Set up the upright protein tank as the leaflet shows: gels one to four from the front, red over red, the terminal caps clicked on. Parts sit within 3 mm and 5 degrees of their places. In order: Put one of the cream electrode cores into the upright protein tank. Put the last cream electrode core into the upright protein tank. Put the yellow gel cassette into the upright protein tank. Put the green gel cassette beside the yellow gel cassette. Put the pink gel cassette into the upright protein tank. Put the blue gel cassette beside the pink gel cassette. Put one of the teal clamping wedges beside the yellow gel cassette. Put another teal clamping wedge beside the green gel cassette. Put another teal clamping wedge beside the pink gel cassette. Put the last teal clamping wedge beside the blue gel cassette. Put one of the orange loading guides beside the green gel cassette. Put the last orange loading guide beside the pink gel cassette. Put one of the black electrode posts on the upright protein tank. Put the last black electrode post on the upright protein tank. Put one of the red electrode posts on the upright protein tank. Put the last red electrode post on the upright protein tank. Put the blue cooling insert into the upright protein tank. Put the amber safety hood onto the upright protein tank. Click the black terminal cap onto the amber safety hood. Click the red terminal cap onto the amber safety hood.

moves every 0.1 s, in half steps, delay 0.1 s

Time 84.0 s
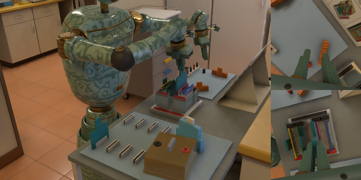C525 R550626567517596523581500442006e485589511 L588633623518598500502500400024e564605689

R499508502502500501500
R500508500
R498506499
R496506498
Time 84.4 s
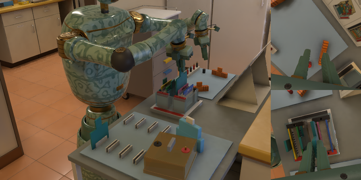C525 R550627567516596524581501442006e485591511 L588633623518598500502500400024e564605689

R496504498
R498504499
R500506500
R501514503497500501500
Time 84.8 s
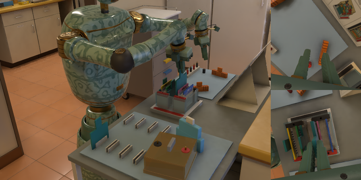C525 R550628567516596524581500442006e484591510 L588633623518598500502500400024e564605689

R502520505494500504500
R503524508494500504500
R502528505495500502500
R501534503
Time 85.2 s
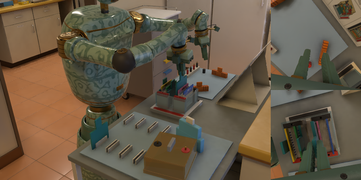C525 R550633568514597521581500442006e486592512 L588633623518598500502500400024e564605689

R500538500
R497542501
R497542501
R500534500
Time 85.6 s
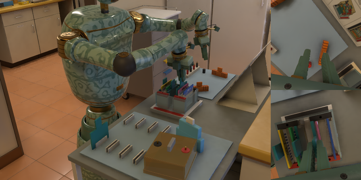C525 R551641568514597520581500442006e486597513 L588633623518598500502500400024e564605689

R498524499
R498512499
hold
hold
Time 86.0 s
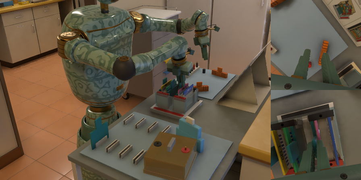C525 R550647568514597519581500442006e486600513 L588633623518598500502500400024e564605689

hold
R499500502500500500510
R499500502500500500509
R500502500
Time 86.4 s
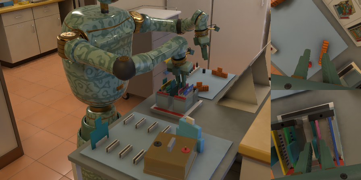C525 R550647568514597519581500442016e486600513 L588633623518598500502500400024e564605689

hold
R498488499
R497462501
R484444491
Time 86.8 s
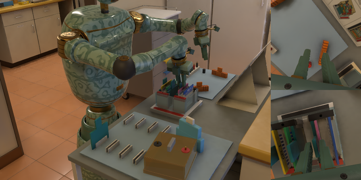C525 R550645568514597519581500442015e486599513 L588633623518598500502500400024e564605689

R460440472
R434454450e450484444
R412476436e429500433
R401494427499500502503
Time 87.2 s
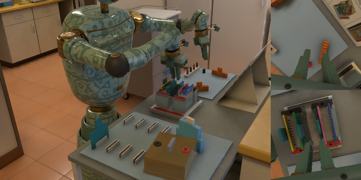C525 R541634561515597519581499442015e480594505 L588633623518598500502499400024e564605689

R395498425
R394500427
R394500427501498503500
R397498425
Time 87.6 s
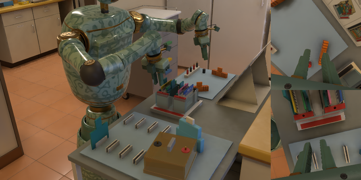C525 R519634545515597519581499442018e459594491 L588633623518598500502499400024e564605689

R397498425
R397498425499500502503
R397498425
R396500427
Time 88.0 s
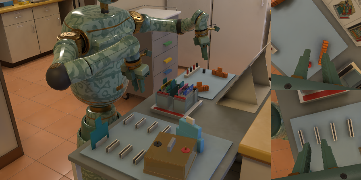C525 R498633529515597519582499442021e431593483 L588633623518598500502499400024e564605689

R398500428
R399498426
R399498426
R399502426499498502503
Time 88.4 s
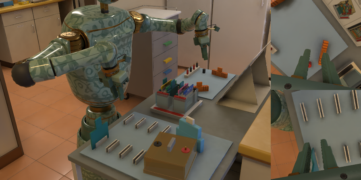C525 R476633513515597519582499442021e401590486 L588633623518598500502499400024e564605689

R403510428
R424526444500500500500
R459546469
R483544488
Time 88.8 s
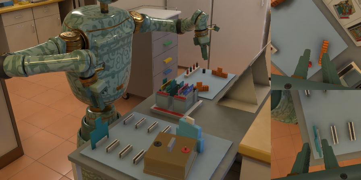C525 R458637500515597519582499443024e379586497 L588633623518598500502499400024e564605689

R495524496
hold
hold
hold
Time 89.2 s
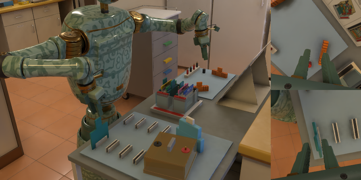C525 R457642499514597519582499443024e378586499 L588633623518598500502500400024e564605689

R500516500
R498534499
R498542499
R497540501
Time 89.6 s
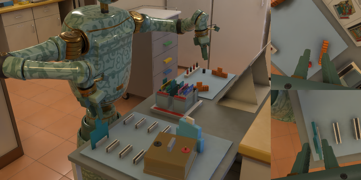C525 R457647499514597519582499443024e378586498 L588633623518598500502500400024e564605689

R497524501
R498508499499500502476
R500500500
hold
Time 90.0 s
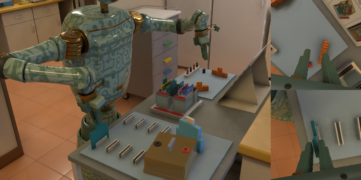C525 R457651499513597519582500443006e378587498 L588633623518598500502500400024e564605689

hold
R499494502
R499476502
R504454502
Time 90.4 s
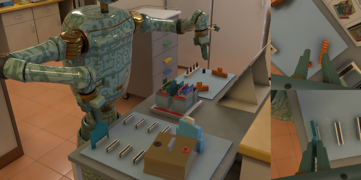C525 R457650499513597519582500443006e378587498 L588633623518598500502500400024e564605689

R518436510
R536432522501500498500
R561444539
R584460553
